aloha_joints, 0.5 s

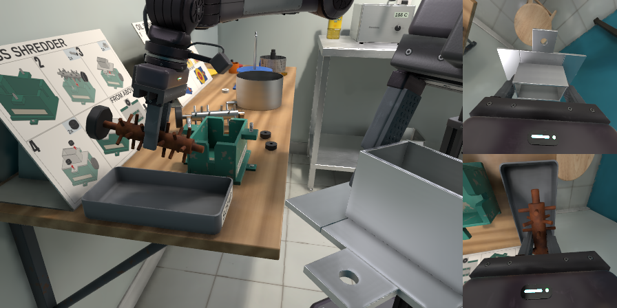R joints 10 9 -8 83 -36 -74 79, 529 -182 132, 24 2 -97, 55 82 15, 25. L joints -13 4 6 119 -36 -82 39, 446 232 234, 39 3 -92, -9 100 0, 86. Torso joints 946. Base. Camera 627 335 351, -38 -82 -43, -91 41 1
[-0.227, 0.073, 0.102, 2.083, -0.635, -1.428, 0.675, 0.78, 0.167, 0.157, -0.146, 1.446, -0.635, -1.293, 1.386, 0.23, 0.946, 0.000, 0.000, 0.000]

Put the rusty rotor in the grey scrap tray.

[-0.226, 0.073, 0.102, 2.085, -0.635, -1.429, 0.675, 0.67, 0.214, 0.082, -0.016, 1.183, -0.690, -1.166, 1.297, 0.13, 0.946, 0.000, 0.000, 0.000]
